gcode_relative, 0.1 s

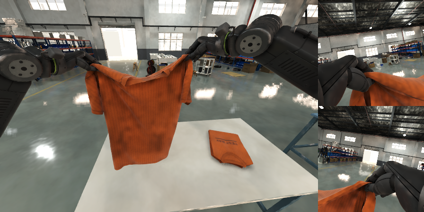R 582 -156 1590, 44 60 -67, 85 -4 53, 0, tips 13 37 105, 19 46 107, 4 44 106, -10 38 102, -23 40 92. L 585 183 1550, 49 -60 -64, -83 -8 -56, 0, tips 11 -42 101, 18 -48 105, 2 -49 106, -10 -41 103, -23 -43 92. Base. Head -5 30. Camera 145 -8 1635, 86 -7 -50, -9 -100 0

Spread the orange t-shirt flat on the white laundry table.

T1 G91 G1 X0.1 Y-2.9 Z-0.2 A-0.6 B-0.4 C0.1 S0.0
T2 G91 G1 X-0.3 Y-0.9 Z2.8 A0.4 B0.1 C0.0 S0.0
